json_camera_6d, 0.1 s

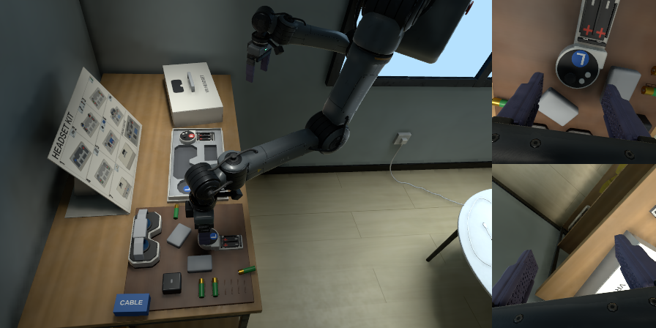R 43 -355 1262, -8 68 73, -55 58 -60, 94. L -118 180 914, -8 67 73, 12 74 -66, 71. Base. Camera 882, 8 -68 -73
{"right": {"position": [0.043, -0.355, 1.262], "rotation": [0.829, 0.454, -0.327, -0.554, 0.581, -0.597], "gripper": 0.094}, "left": {"position": [-0.118, 0.180, 0.914], "rotation": [0.989, -0.034, 0.143, 0.121, 0.739, -0.663], "gripper": 0.071}, "base": [0.000, 0.000, 0.000]}

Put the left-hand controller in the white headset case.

{"right": {"position": [0.043, -0.356, 1.263], "rotation": [0.828, 0.454, -0.328, -0.554, 0.581, -0.596], "gripper": 0.094}, "left": {"position": [-0.118, 0.186, 0.915], "rotation": [0.990, -0.028, 0.140, 0.115, 0.738, -0.665], "gripper": 0.071}, "base": [0.000, 0.000, 0.000]}
